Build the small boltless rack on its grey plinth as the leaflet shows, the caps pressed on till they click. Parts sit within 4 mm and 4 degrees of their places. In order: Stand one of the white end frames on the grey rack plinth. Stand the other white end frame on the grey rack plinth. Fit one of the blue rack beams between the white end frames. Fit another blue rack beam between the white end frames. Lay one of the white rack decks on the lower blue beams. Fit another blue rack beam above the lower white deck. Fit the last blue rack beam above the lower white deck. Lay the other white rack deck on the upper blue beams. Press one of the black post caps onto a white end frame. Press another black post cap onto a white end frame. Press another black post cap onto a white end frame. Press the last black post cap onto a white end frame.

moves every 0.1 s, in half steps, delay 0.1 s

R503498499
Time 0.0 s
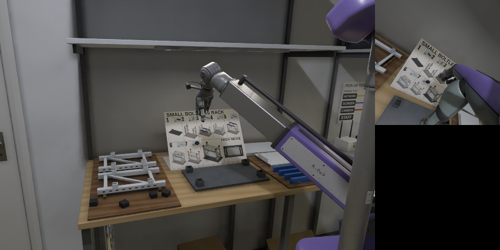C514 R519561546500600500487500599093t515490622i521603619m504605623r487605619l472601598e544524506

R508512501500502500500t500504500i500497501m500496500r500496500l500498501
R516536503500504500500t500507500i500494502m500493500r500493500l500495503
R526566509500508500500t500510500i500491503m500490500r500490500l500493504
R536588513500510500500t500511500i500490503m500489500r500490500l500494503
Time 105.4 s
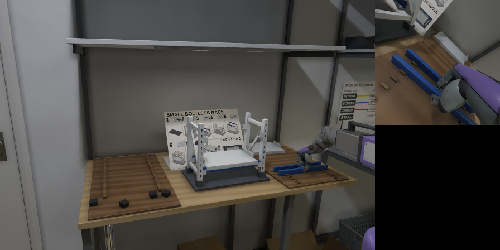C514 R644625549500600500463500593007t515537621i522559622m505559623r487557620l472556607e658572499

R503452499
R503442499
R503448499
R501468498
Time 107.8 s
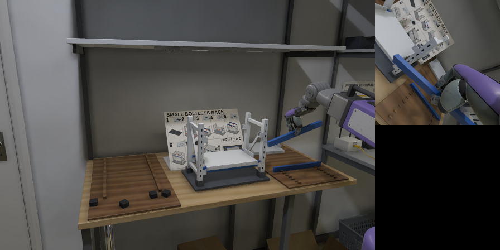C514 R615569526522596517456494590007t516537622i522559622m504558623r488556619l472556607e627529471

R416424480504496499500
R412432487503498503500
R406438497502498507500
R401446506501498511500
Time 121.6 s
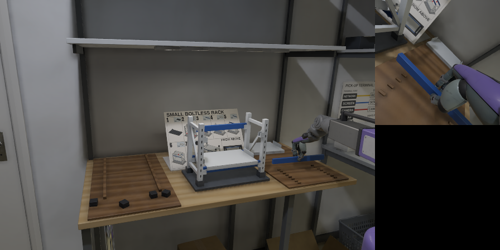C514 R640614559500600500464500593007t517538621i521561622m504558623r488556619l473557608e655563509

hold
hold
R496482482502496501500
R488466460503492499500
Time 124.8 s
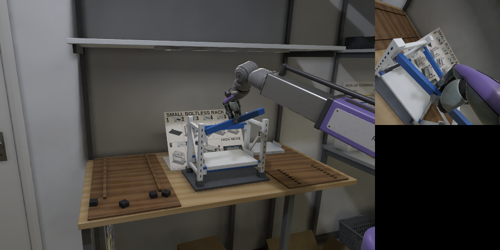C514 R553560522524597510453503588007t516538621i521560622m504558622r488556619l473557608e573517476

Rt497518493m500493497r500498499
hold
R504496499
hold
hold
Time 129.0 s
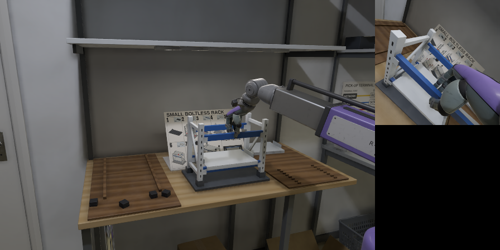C514 R552573521500600498456502590022t515530622i521568623m504565623r487565619l473567608e583528479

R503456499i500497500
R503466499
Ri500499500
hold
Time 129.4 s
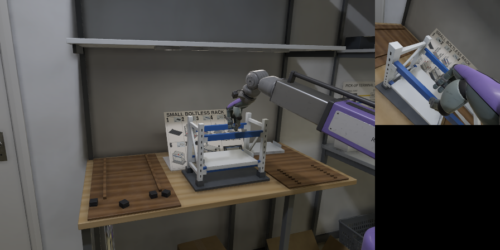C514 R552566521500600498456502590020t515530622i521565623m504565623r487565619l472568608e583522480

hold
R518488515499506502500t500502499m500499499r500499500l500502500
R540478533501512504500t500501500i500499500m500499500l500499500
R563468551499518508500
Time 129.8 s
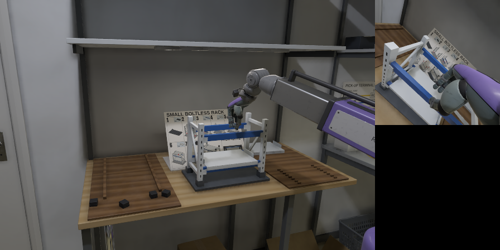C514 R556564525498600498460502592019t515531622i521565623m504565623r487565619l472569608e585521482

R580464563499522508500l500499500
R588464570501526509500l500499500
R590468571501528509500
R592478572501530509500
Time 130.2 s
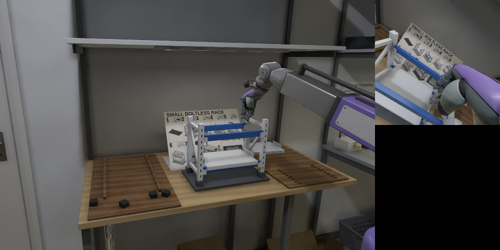C514 R572558539491600498476500597019t515531622i521564623m504564623r487564619l472567608e598516493

R594488572501532509500
R594496570502534507500
R593504568504534508500
R592514565504536508500
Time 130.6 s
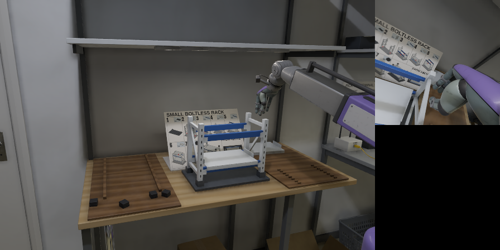C514 R591557554485599501500499600019t515531622i521564623m504564623r487564619l472567608e611515503

R594524566504538508500
R592534563504538508500
R591542561504540508500
R586550557504540508500
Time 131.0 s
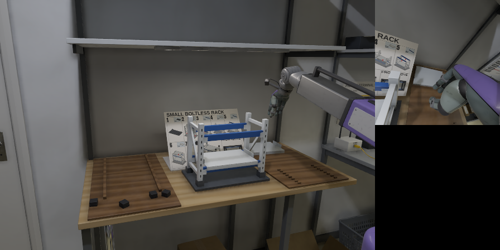C514 R609564569480598508527498596018t515531622i521564623m504564623r487564619l472567608e622522513

R581558553504540506500
R580564551504540506500
R579570548504540506500
R576576545504540506500
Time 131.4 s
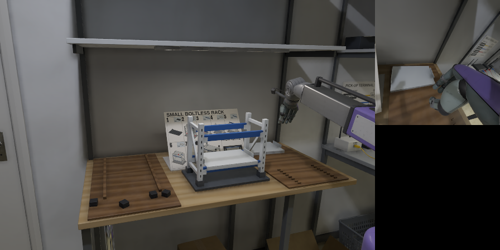C514 R626577580478596516553498585018t515531622i521564623m504564623r487564619l472567608e630534523

R572580542503540503500
R571580541503538503500
R570580543504538506500
R571580541504538506500
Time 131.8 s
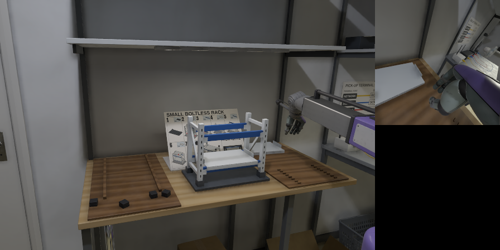C514 R641594590480595524574499567018t515531622i521564623m504564623r487564619l472567608e636549532

R565576539503538503500
R553562531503530503500
R537542521501522503500
R520520509
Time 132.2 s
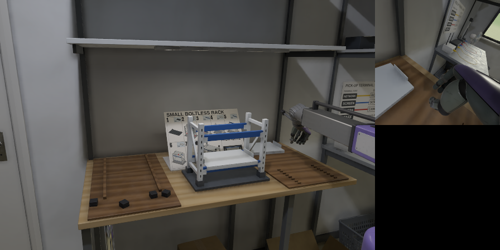C514 R652607598483594529587501549018t515531622i521564623m504564623r487564619l472567608e641560541

R506506502
hold
hold
hold
hold
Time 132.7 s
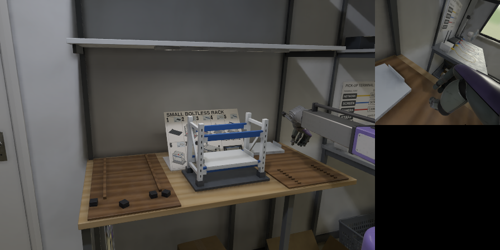C514 R652608598483594529588501548018t515531622i521564623m504564623r487564619l472567608e641561542

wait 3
B503500500
B512502500
R500500500 B525504500
B537507500
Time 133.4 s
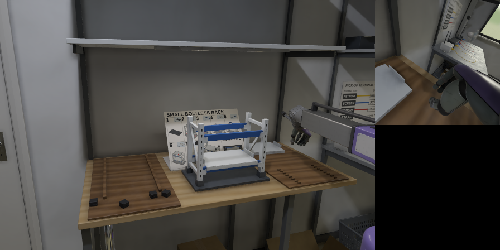C514 R651607601483594530588501548018t515531622i521564623m504564623r487564619l472567608e640561547

B545508500
B549509500
B550509500
B547508500
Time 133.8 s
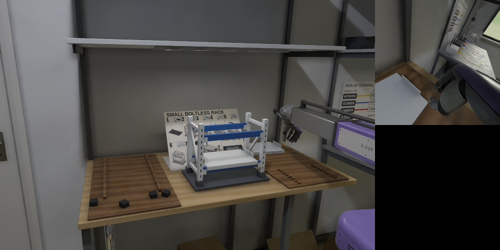C514 R645608620483594529588501548018t515531622i521564623m504564623r487564619l472567608e633561567

R501496496 B541507500
B531506500
B518503500
hold
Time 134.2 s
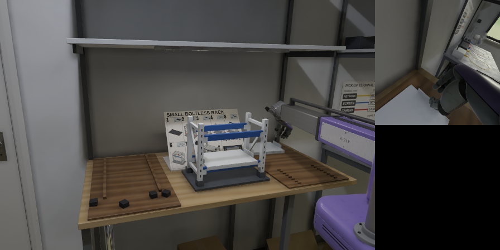C514 R640608636483594529588501548018t515531622i521564623m504564623r487564619l472567608e629561579

hold
hold
hold
R502506507
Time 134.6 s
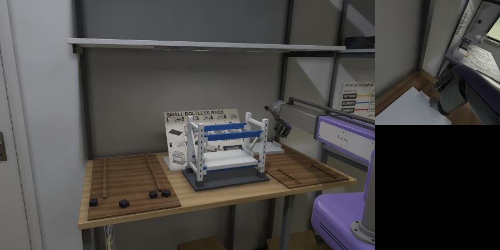C514 R641608636483594529588501548018t515531622i521564623m504564623r487564619l472567608e629561579

R502510511
R501518509
R501520503
R501512496
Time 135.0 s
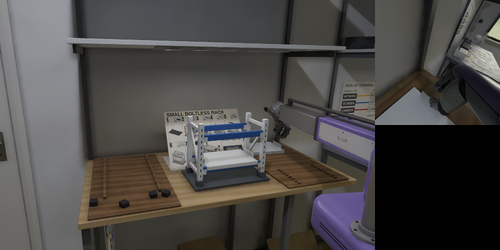C514 R640611638483594529588501548018t515531622i521564623m504564623r487564619l472567608e629564582

R501504496
hold
hold
hold
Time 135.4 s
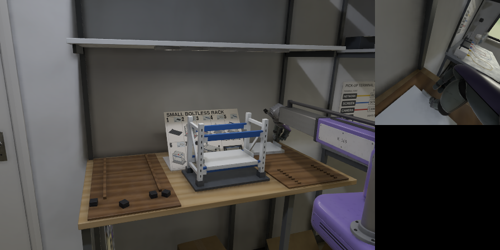C514 R640612638483594529588501548018t515531622i521564623m504564623r487564619l472567608e629565581

R503512499503500499500
R503526499
R503534499
R501530498
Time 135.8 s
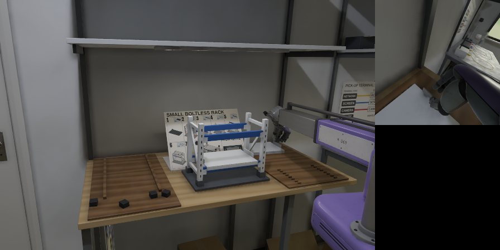C514 R641617638484594530588500548018t515531622i521564623m504564623r487564619l472567608e629570581

R501528498
R501522498
R503512499
hold
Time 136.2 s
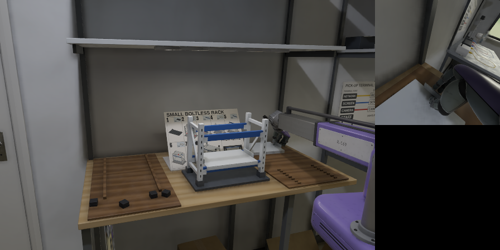C514 R641622638484594530588500548019t515531622i521564623m504564623r487564619l472567608e629574581

hold
Rt500504500i500498500m500496500r500498500l500491500
Rt500506500i500496500m500494500r500496500l500490499
Rl500490499
Rt500505500i500496500m500494500r500496500l500494499
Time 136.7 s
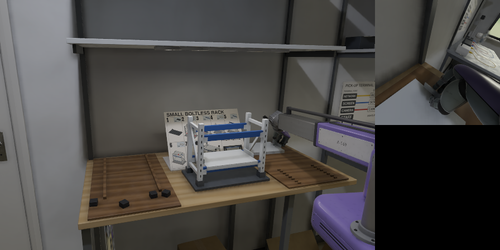C514 R641622638484594530588500548012t515534622i521562623m504560623r487562619l472559608e629574581

Rt499505500i500496499m500494500r500496500l500498500
Rt499505500i500495499m500494500r500496500l500499500
Rt499505499m500495499r500496500l500499500
Rt499502499i500502500m500499499r500495500l500498500
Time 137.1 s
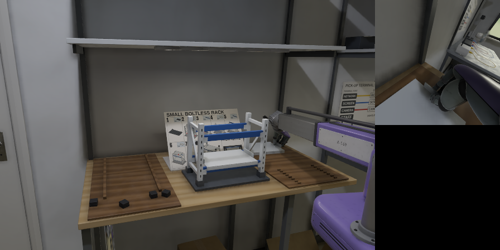C514 R641622638484594530588500548001t516539623i521557622m504554623r487557619l472555607e629574581

Rt502517492i500494498m501495497r500495500
Rt504532481i499484494m501491495
R501498498t507541471i499477490m501487493
Rt505533479i499482493m501489494
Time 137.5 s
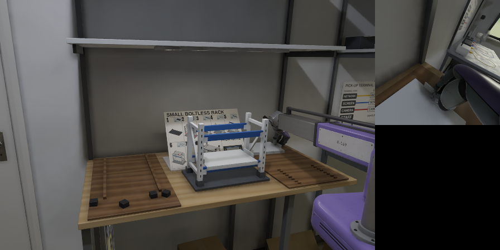C514 R641622638484594530588500548000t516543621i521557621m504553622r487552619l472553607e629574581

Rt503526485i500485495m500490495
Rm497489494
Ri499484494
hold
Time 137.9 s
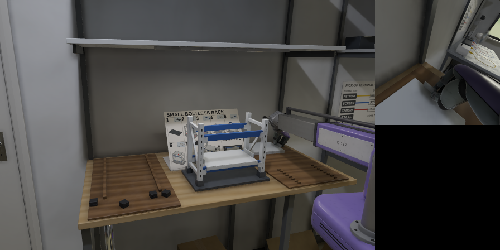C514 R641622638484594530588500548000t518543621i522557622m503553622r487551619l472553607e629574581

hold
Rt502528483i500483494m503490495
R499486497t503531479i500481492m503489494
R497466497t504534476i500478491m503487493
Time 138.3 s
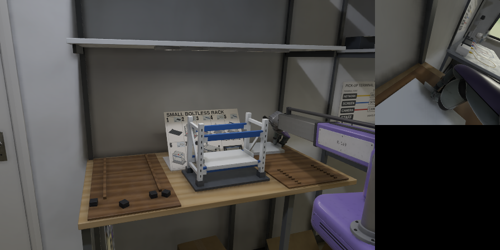C514 R641622638484594530588500548000t517543621i521557622m502553622r487551619l472553607e629574581

R489444494t501529482i498482493m503489494
R483426494t500525485i498484494m503490495
R479418493t501529482i499483493m499488494
R479410493t502534478i498481492m500487493
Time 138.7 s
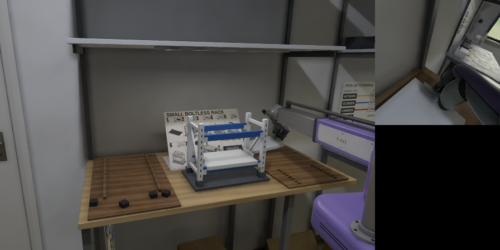C514 R637608637484594530588499548000t517542621i521555621m505553622r487551619l472553607e626562580

R481410494t503538473i499479491m500486492
R481410494
R483416494t504539472i500481492m502486493r501494498
R489434494
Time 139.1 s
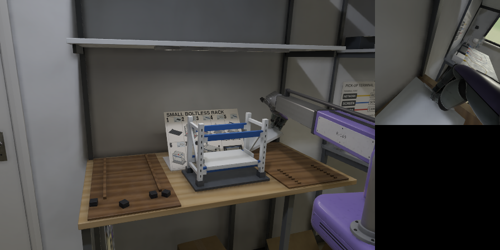C514 R633591636485594530588499548000t516541622i520554621m504553622r487552619l472553607e622547579

R495460496
R498480499
Rr501498499
hold
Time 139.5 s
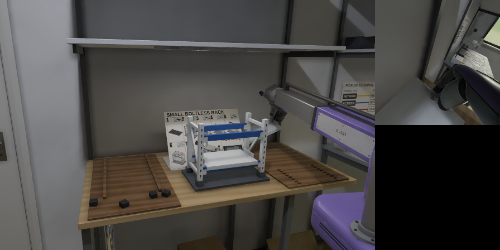C514 R632586636485594530588499548000t517541622i519554621m505553622r488549619l472553607e621542579

R503498497499500504500
Rr500496498
hold
R504494495
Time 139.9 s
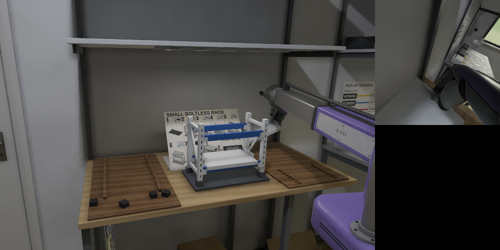C514 R632586636484594530588500548000t517541622i519554621m505553622r487549619l472553607e622542579

R513490486503494499500
R526486475506486494500
R539482460510478489500
R548478451511472487500
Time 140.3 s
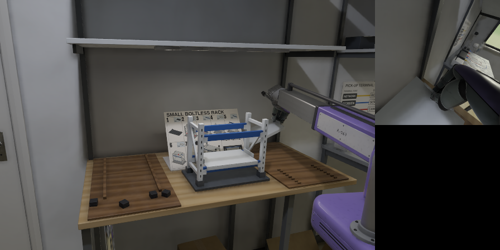C514 R636584631486594532583493556000t517541622i519554621m505553622r487549618l472553607e626543572

R554472440512470485500
R556466435512470485500
R552458427512472485500
R553450421511474487500
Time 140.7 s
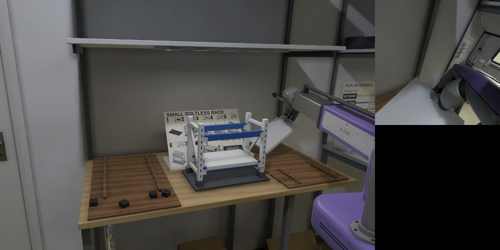C514 R648578619490592538567478571000t517541622i519554621m505553622r487549618l472553607e639542553

R546444416510478489500
R537438416509482492500t502539472r501497499
R529432415506488496500
R522430417503492499500
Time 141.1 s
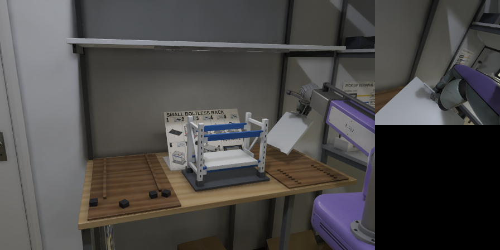C514 R656566602491590543555468577000t516541622i519554621m505553622r487549619l472553607e648535532

R513428418501498503500
R504422419500504506500
R496420420497510509500
R490420425494512511500
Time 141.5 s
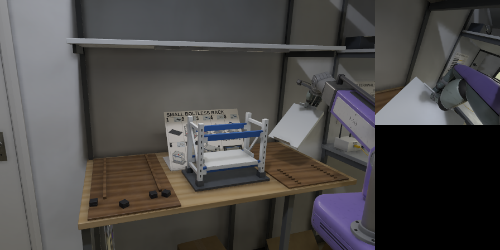C514 R657550585490589544557469576000t516541622i519554621m505553622r487549619l472553607e649523516

R484420429494516513500
R480418430492518516500
R475416432492522518500
R472416433490524518500
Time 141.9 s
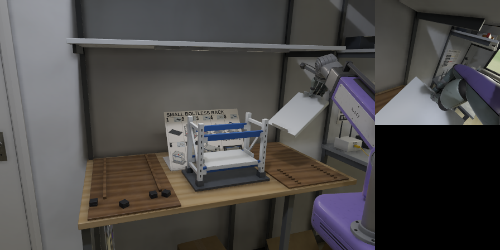C514 R653534571487590542569477569000t516541622i519554621m505553622r487550619l472553607e645508506

R469416437489526520500
R469422443488526521500
R473436455490522518500
R481456468494516513500
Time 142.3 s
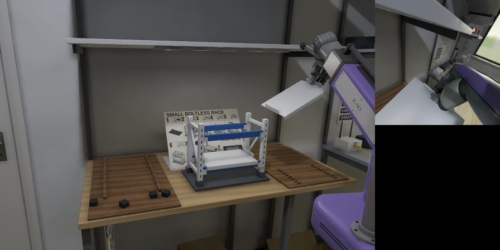C514 R647519559483590539581490557000t516541622i519554621m505553622r487550619l472553607e638493500

R491476482496508507500
hold
hold
hold
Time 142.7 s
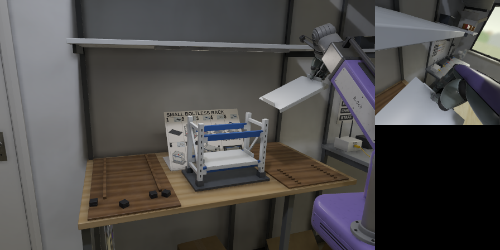C514 R646516557483591538584493554000t516541622i519554621m505553622r487550619l472553607e636490500

hold
hold
R502498501
hold
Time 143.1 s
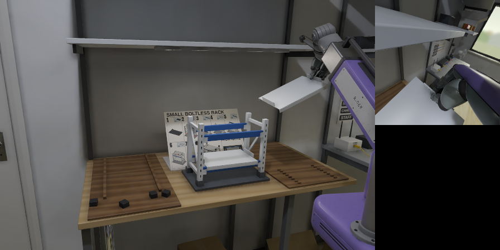C514 R646516557483591538584493554000t516541622i519554621m505553622r487550619l472553607e636490500

hold
hold
hold
B497504500
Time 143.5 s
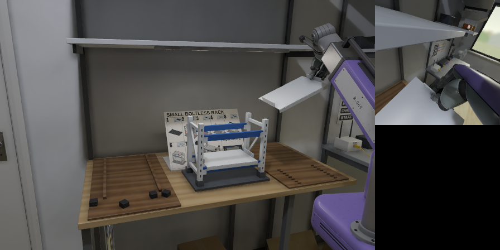C514 R646516557483591538584493554000t516541622i519554621m505553622r487550619l472553607e636490500

B491511500
B485519500
B479525500
B473531500
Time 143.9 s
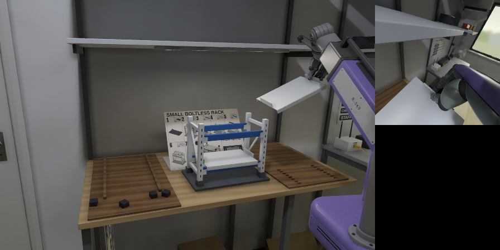C514 R641516552483591538584493554000t516541622i519554621m505553622r487550619l472553607e632490496

B468538500
B465542500
B463545500
B461547501
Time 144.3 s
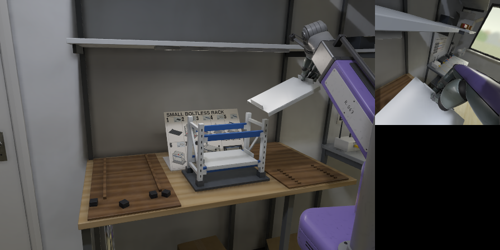C514 R626516536483591538584493554000t516541622i519554621m505553622r487550619l472553607e619490481

Rt501539473i500483493m500487493r501496498 B460548501
B461547500
Ri500484493 B463544500
R503498499i498491496m499485492r501493497 B466541500
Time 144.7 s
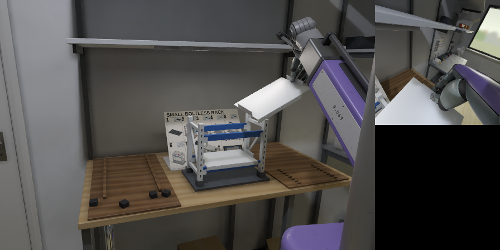C514 R606516515483591538584493555000t515540622i522552620m507553623r487552620l472553607e597490458

Rt503541472i498491496r502490495 B469537500
Ri501484493 B474530500
Rt505540472i499485494m501488494r501494497 B480524500
R506498500499500504500m502490495 B486517500
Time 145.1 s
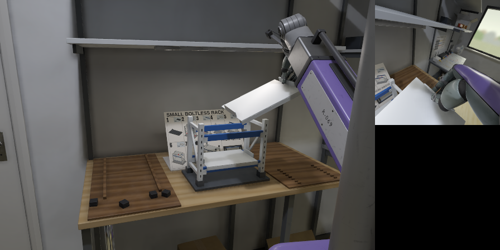C514 R594516501483591538584493554000t514540622i520553621m503552622r488549618l472553607e585490445

B492509500
R504498501i502481491m501489494
Rm500486492
Rt506540472i501483492
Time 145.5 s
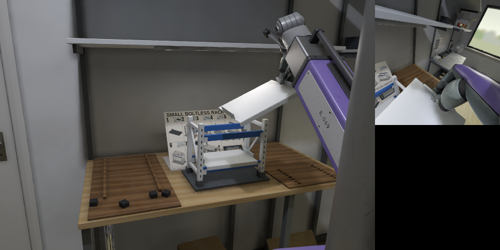C514 R592516499482591538584494555000t513540622i521552620m503552622r487550618l472553607e583490443

Ri499488495m501490495
Ri498492497m502491496
hold
Rt507541471i499488495m502491496
